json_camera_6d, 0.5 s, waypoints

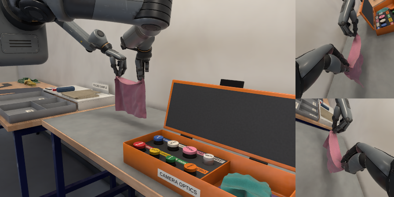R -34 -98 1110, 1 96 28, -5 -27 96, 0, tips 18 45 121, 24 55 124, 6 54 123, -14 43 56. L -149 -129 1236, 8 98 20, -98 4 19, 0, tips 16 -36 125, 24 -49 124, 6 -48 125, -14 -42 56. Camera 397, 0 -98 -21
{"right": {"position": [-0.034, -0.098, 1.110], "rotation": [-0.999, 0.021, -0.050, -0.054, -0.274, 0.960], "gripper": 0.000, "thumb": [0.018, 0.045, 0.121], "index": [0.024, 0.055, 0.124], "middle": [0.006, 0.054, 0.123], "ring": [-0.014, 0.043, 0.056]}, "left": {"position": [-0.149, -0.129, 1.236], "rotation": [-0.181, 0.212, -0.960, -0.980, 0.039, 0.193], "gripper": 0.000, "thumb": [0.016, -0.036, 0.125], "index": [0.024, -0.049, 0.124], "middle": [0.006, -0.048, 0.125], "ring": [-0.014, -0.042, 0.056]}}

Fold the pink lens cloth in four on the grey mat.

{"right": {"position": [-0.092, -0.087, 1.072], "rotation": [-0.999, 0.012, -0.045, -0.046, -0.280, 0.959], "gripper": 0.000, "thumb": [0.019, 0.053, 0.118], "index": [0.023, 0.049, 0.122], "middle": [0.006, 0.048, 0.121], "ring": [-0.013, 0.042, 0.057]}, "left": {"position": [-0.208, -0.118, 1.199], "rotation": [-0.180, 0.211, -0.961, -0.981, 0.038, 0.193], "gripper": 0.000, "thumb": [0.019, -0.062, 0.117], "index": [0.023, -0.040, 0.121], "middle": [0.006, -0.039, 0.120], "ring": [-0.013, -0.042, 0.057]}}
